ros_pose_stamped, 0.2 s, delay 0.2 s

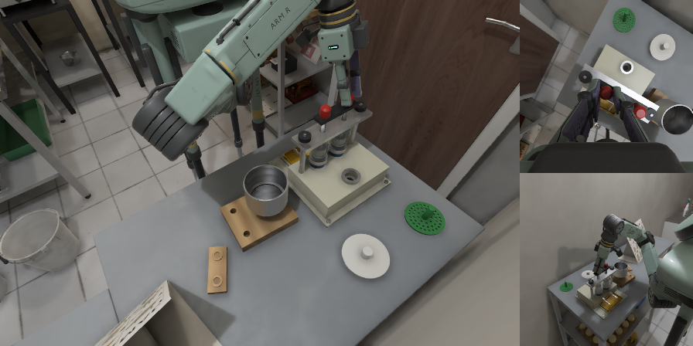R 522 144 240, 25 17 -96, 55 -84 0, 20. Base. Camera 868 -249 609, -56 27 -78, 50 86 -6
pose: {position: {x: 0.5222, y: 0.1441, z: 0.2401}, orientation: {x: -0.947, y: -0.283, z: -0.143, w: 0.045}}
gripper: {position: 0.0204}
base: {forward: 0.0000, left: 0.0000, turn_left: 0.000}

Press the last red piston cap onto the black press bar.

pose: {position: {x: 0.5222, y: 0.1441, z: 0.2418}, orientation: {x: -0.947, y: -0.283, z: -0.144, w: 0.045}}
gripper: {position: 0.0326}
